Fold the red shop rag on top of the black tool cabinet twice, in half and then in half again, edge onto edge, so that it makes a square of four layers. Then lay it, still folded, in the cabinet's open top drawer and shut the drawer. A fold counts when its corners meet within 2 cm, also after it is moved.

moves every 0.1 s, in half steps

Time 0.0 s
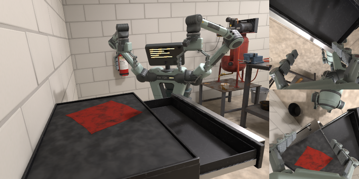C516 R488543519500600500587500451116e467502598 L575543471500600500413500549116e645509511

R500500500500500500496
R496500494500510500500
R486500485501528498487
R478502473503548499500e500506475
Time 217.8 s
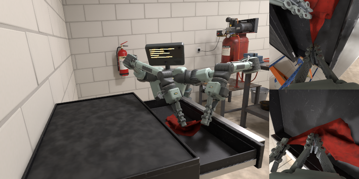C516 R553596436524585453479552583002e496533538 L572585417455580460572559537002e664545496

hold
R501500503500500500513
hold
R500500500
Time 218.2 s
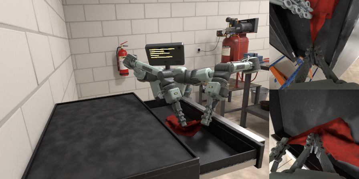C516 R553596437524585453479552583002e495533538 L572585417455580460572559537002e664545496

hold
hold
hold
R497492503
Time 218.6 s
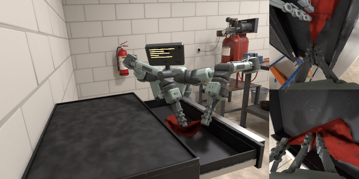C516 R553596437523585453479551583015e496533538 L572585417455580460572559537002e664545496

R494480511
R493468519502502501505
R493462525504504499500
R504468531511508500510
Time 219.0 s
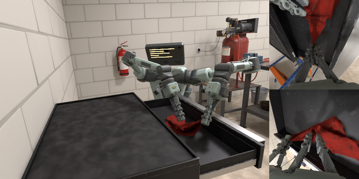C516 R552589441523586455482549585015e494529541 L572585417455580460572559537002e664545496

R519478536521516501500
R535490540528522499515
R540498542530524498500
R539502539530524498519
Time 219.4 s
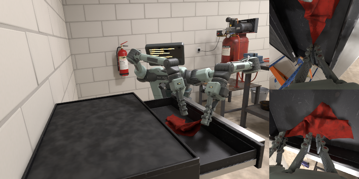C516 R559587451517594470497530595018e502526541 L572585417455580460572559537002e664545496

R537502534529520497500
R526502524520514497500
R511502510
hold
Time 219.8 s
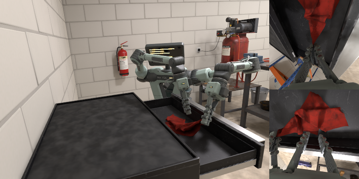C516 R564587455516597480506519598034e508527539 L572585417455580460572559537002e664545496

hold
R500500500500500500500
R503508499503500499500
R508522494510502497500
R515536493515502493500
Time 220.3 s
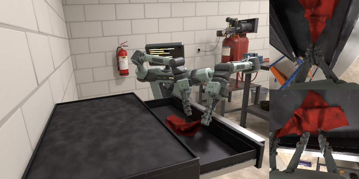C516 R565589454517597483507516599034e510530537 L572585417455580460572559537002e664545496

R519544494518502491500
R515542495515502495500
R510536497511500498500 L500500500500502500500
R505528498509500499500
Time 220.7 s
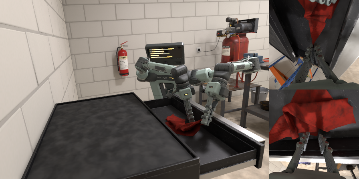C516 R568598453522598495508503600034e515540532 L572585417455580460572559536002e664545496

R501524498507500498500e499540485
R498520499e488540485
hold
hold
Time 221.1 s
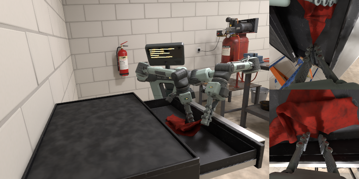C516 R568602453523597498508500600034e515546530 L572585417455580460572559536002e664545496

hold
hold
R500504500502500501466
hold
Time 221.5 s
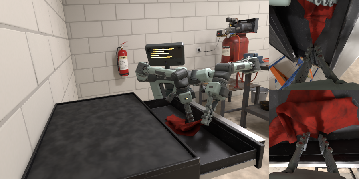C516 R568602453523597498508500600034e515547529 L572585417455580460572559536002e664545496

hold
hold
hold
R500504500
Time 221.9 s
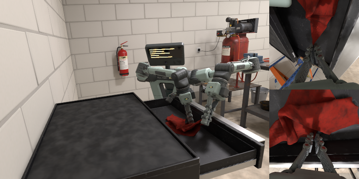C516 R568602453522597498508500600007e515547529 L572585417455580461572559536002e664545496

hold
hold
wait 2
R501494503497500503500
R501484504494500504500
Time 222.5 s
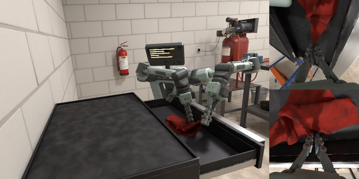C516 R568602453522598498508501600006e515546530 L572585417455580461572559536002e664545496

R497474509491500507500
R491470518488502511500
R488468521484502509500
R488470521484500509500
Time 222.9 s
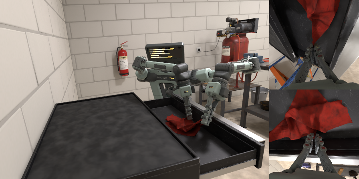C516 R566595456515598488508511599006e509536534 L572585417455580461572559536002e664545496

R490470522487498508500
R491474520488500509500
R494484511494500506500
hold
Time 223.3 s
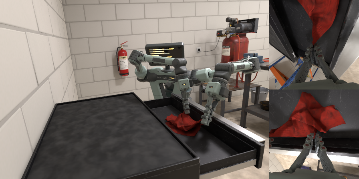C516 R565590460509597479507521598006e505528539 L572585417455580460572559536002e664545496

hold
hold
hold
R496482511496500499500 L497484508498500495500
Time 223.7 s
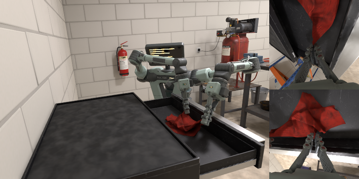C516 R565590460509597479507521598006e505528539 L572585417455580460573558536002e664545496

R492462523492500499500 L495466513497502490500
R485446531490498499500 L495452521496504486500
R486444533490498499500 L494450523495504483500e485472501
R486442535492498499500 L492450523495502483500
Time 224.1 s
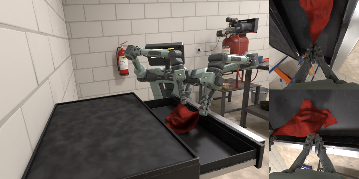C516 R562578467510595471506529596006e498520546 L571574422463583459579551533002e661540497

R486440535491498501500 L494448523495502485500
R486442535489498500500 L494446523495502485500
R486442533490498499500 L494448523496504486500
R484442535490498499500 L493448525496504486500
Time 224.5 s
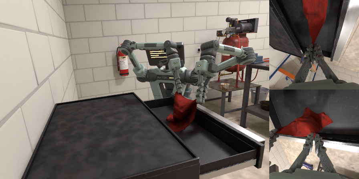C516 R558565475511592463505537593006e492512556 L569563427472585456585543529002e657532498

R485442537490498499500 L493446527496502486500
R485442537490500499500 L493444527495502485500
R485442537488500498500 L492446529496504486500
R485444537488498498500 L492446529496504486500
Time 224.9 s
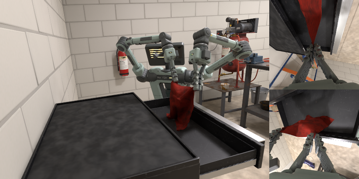C516 R555552483513588454505546589006e485506567 L568550433480587454590535526002e652523501

R484444539490498499500 L492446529496502486500
R484444539490498499500 L493446532496502488500
R486444540488498498500 L493446532496502488500
R486444540488498498500 L494446530496502488500e473472512
